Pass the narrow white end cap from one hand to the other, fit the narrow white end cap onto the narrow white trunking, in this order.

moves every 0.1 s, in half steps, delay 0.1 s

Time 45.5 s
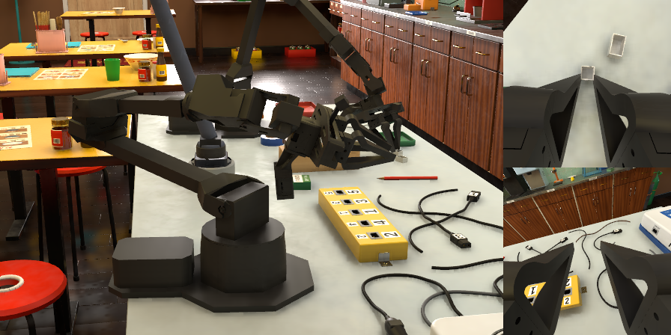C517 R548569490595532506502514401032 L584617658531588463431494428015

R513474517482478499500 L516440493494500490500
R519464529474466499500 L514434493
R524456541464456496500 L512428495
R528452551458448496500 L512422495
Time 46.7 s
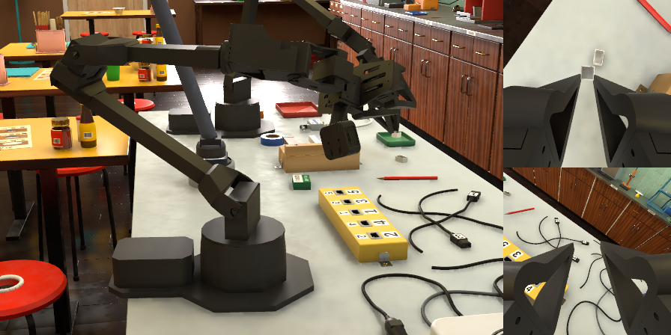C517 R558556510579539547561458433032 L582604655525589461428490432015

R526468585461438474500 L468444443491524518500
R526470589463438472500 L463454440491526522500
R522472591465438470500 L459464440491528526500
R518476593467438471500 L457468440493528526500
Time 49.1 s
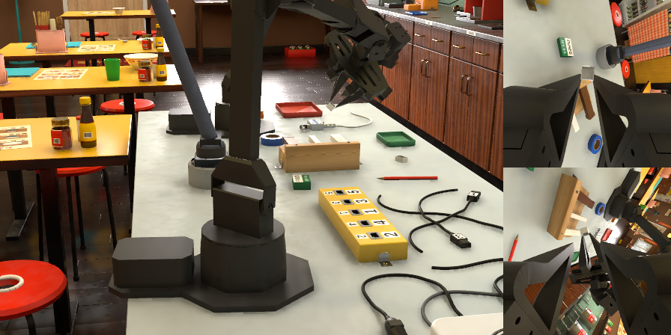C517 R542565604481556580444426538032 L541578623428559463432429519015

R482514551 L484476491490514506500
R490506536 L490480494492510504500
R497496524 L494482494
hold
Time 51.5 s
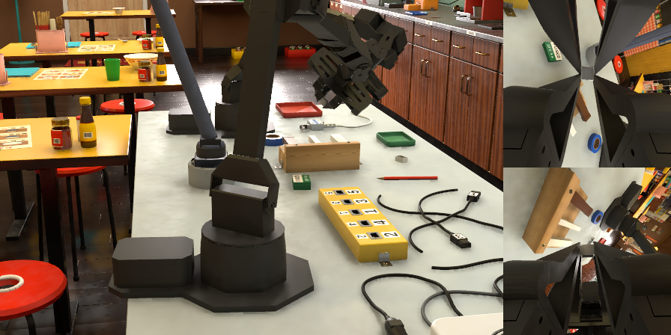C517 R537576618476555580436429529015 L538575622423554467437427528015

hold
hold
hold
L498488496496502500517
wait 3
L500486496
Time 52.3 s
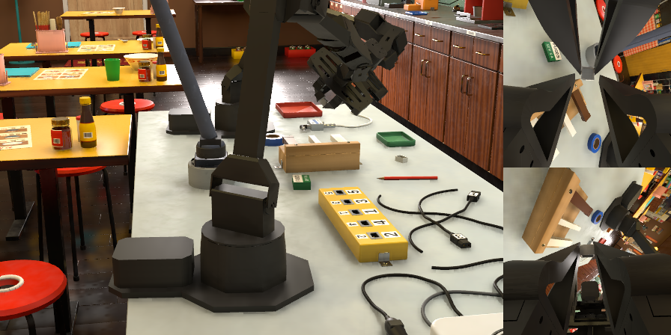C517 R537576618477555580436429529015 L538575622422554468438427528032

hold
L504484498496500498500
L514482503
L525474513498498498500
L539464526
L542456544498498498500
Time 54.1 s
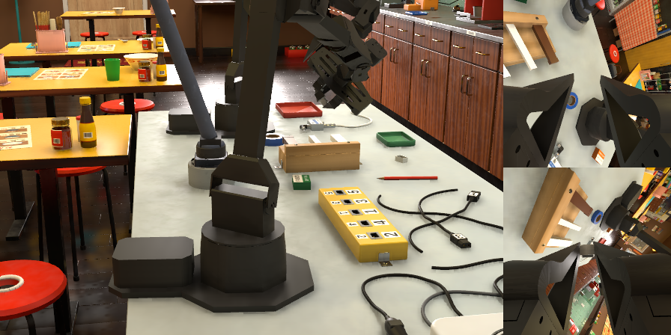C517 R537576618477555580436429529015 L530564670424555466436429529032

R508442460 L406500592
R510422448 L419502577498500500500
R514404449506504500500 L434502557
R516412465502510510500 L454500538498500498500
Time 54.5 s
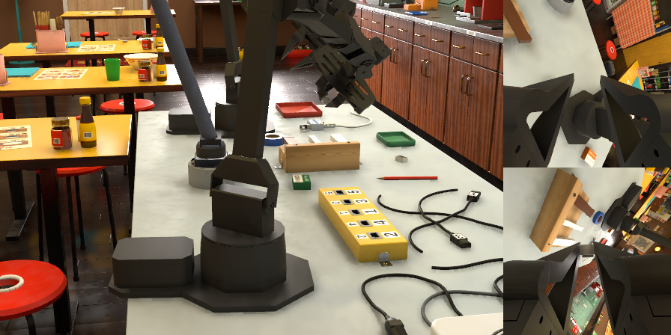C517 R538573614476556580437429531015 L518566684423554466436429529032

R511434488493518522500
R507456518485524533500 L484494511
R504474540478530541500
R500502558470536549500
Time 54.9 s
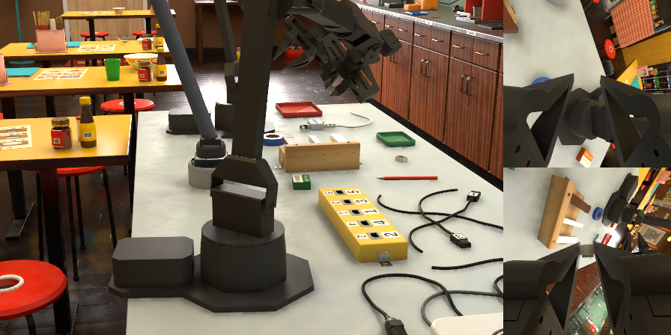C517 R540567612477558578451423542015 L514566687423554466437429529032

R495526568466540551500
R493530572466542551500
R491524572468544547500
R491520570468546545500
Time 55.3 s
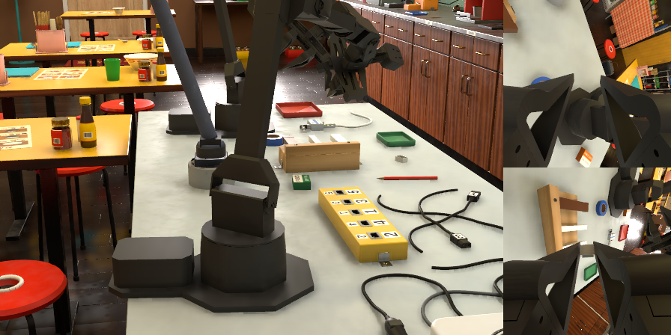C517 R540572621476565572487424564015 L514566687423554466437429529032

R491518566468548543500
R491518564470550541500
R491520564472552539500
R489520564474554537500
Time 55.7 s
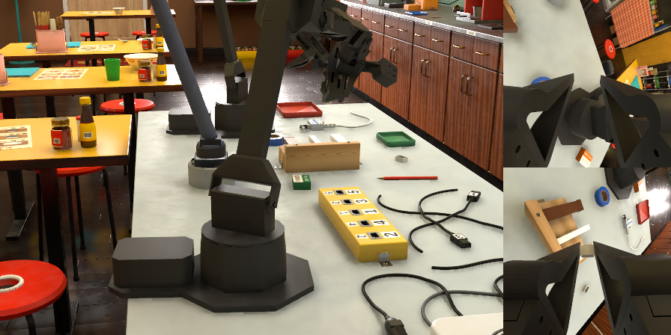C517 R539577631478572565525439575015 L514566687423554466437428529032

R487520562474556537500
R485520559476558535500
R483520559478560535500
R481520559481562533500
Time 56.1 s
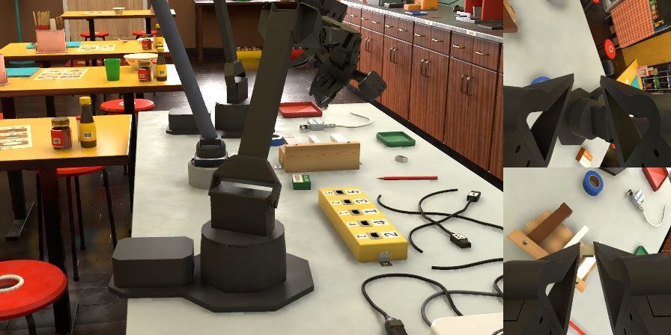C517 R538583639482578560560460569015 L514566687423554466437428529032

R481518559483562531500
R483516559485564529500
R486518557487564529500
R486518555489564528500
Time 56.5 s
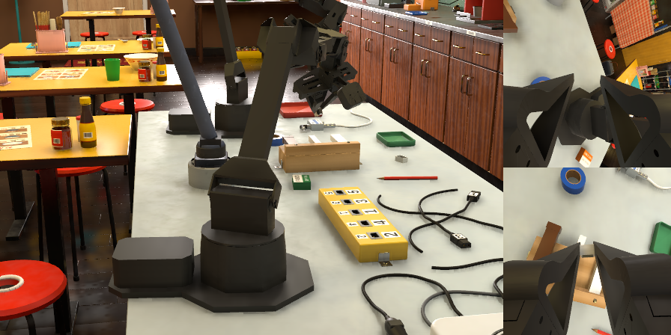C517 R535588648488582556587481546015 L514566687423554466437428529032

R484518551491562526500
R484520547493554522500
R484526543497544516500
R486528539500530510500
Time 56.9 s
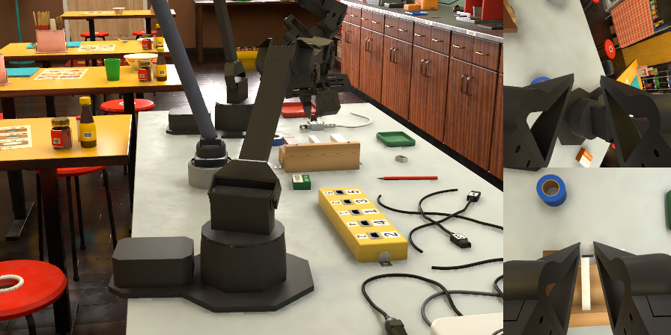C517 R533594655494584554599498515015 L514566687423554466437428529032

R490528536
R493524530504508502500
R495518522
R495506516
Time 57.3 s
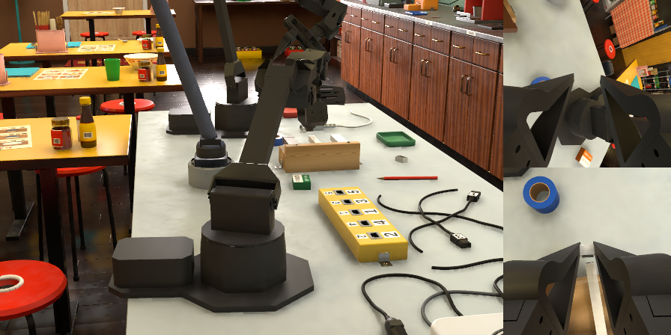C517 R532601659496585553600501505015 L514566687423554466437428529032

R497494512506500498500
R498486510
hold
hold
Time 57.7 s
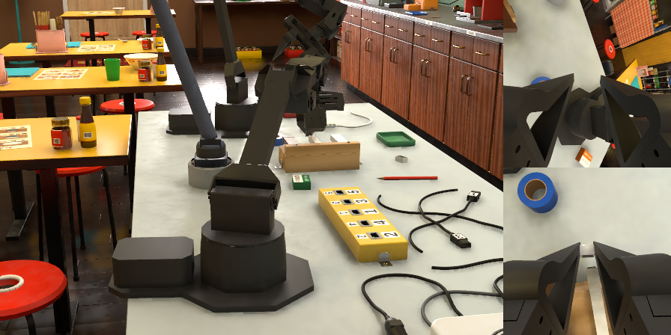C517 R532604660496584553600502504015 L514566687423554466437428529032

hold
hold
R502462504508500498500
R506444502510500498500
R508430500514500497500
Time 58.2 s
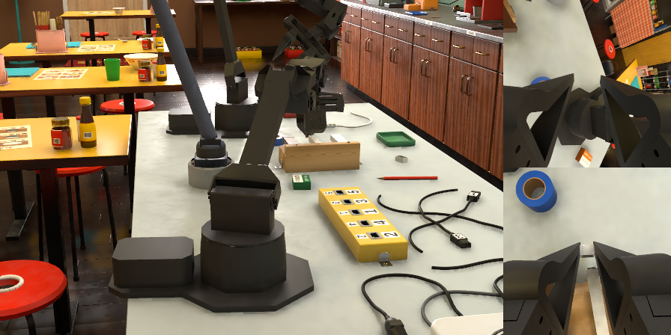C517 R532605660496585553600502504015 L513566687423554466437428529032

R512414501518500497500
R512408501
R512416501520502497500
R510430498518502497500
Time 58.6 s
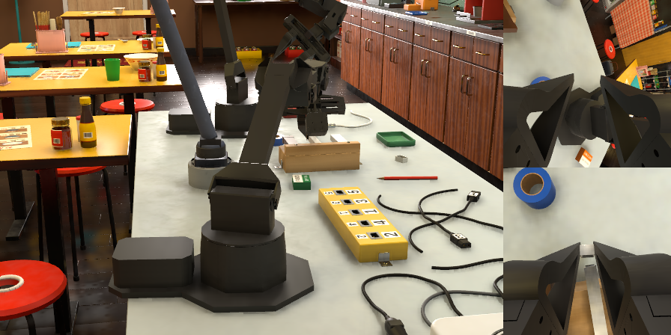C517 R533605659496584554600502504015 L513566687423554466437428529032

R508436498518502497500
R508436498
R508432500
hold
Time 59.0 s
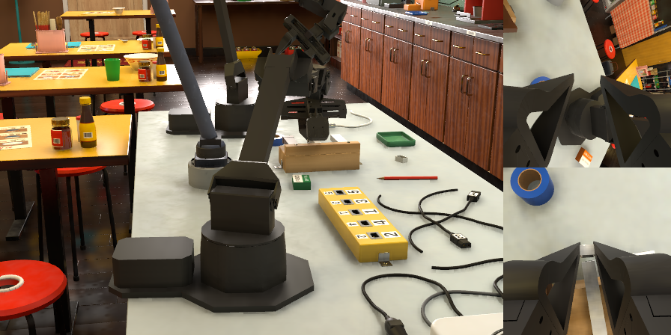C517 R533607658496583556600502504015 L513566687423554466437428529032

hold
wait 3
R508424506
R508424502514502495500
R510424498
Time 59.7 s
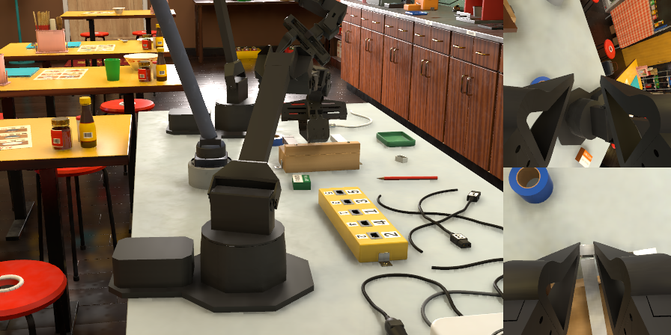C517 R533608657496583556600502504015 L513566687423554466437428529032

R508424498
hold
R506424502
R506424502512502497500
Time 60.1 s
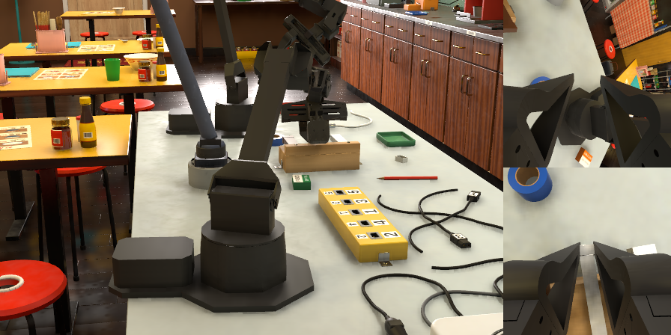C517 R534608656497582557600501503015 L513566687423554466437428529032

hold
hold
R502416506512500497500
R500408508514500497500
R498404510
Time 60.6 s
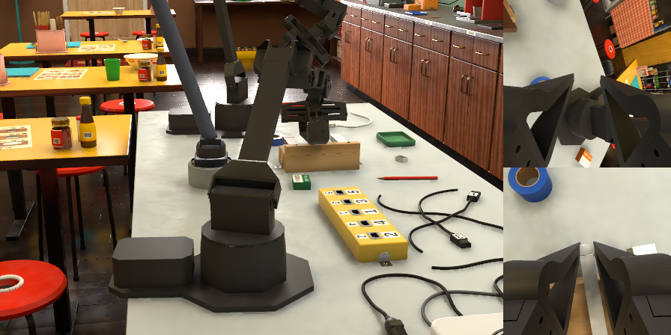C517 R534608656498582558600501503015 L513566687423554466437428529032

R496402510516498497500
R498404510
R499404512516496497500
R499404512
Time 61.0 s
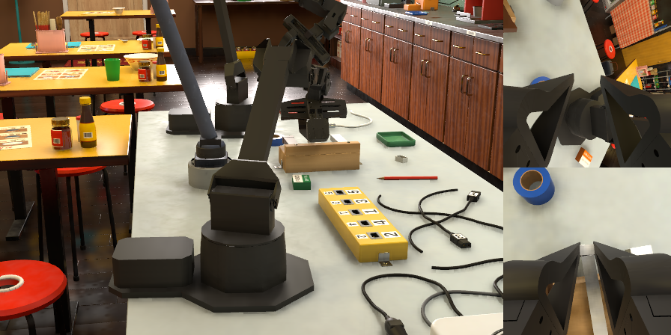C517 R533606657497581558600501503015 L513566687423554466437428529032

R499406512516494499500
R499410512516494499500
R502416510518492499500
R502418510520492497500
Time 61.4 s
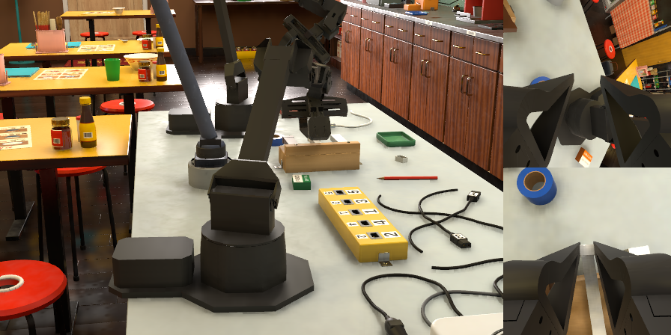C517 R533605656496581558600501505015 L513566687423554466437428529032

R502418510522490497500
R504420508522490497500
R506424506522492499500
R508430502520494499500
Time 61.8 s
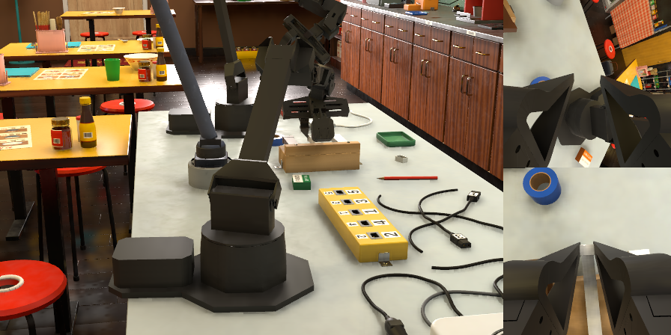C517 R533605656492579561599501511015 L513566687423554466437428529032

R510436498516496499500
R510440496
R510444494
hold
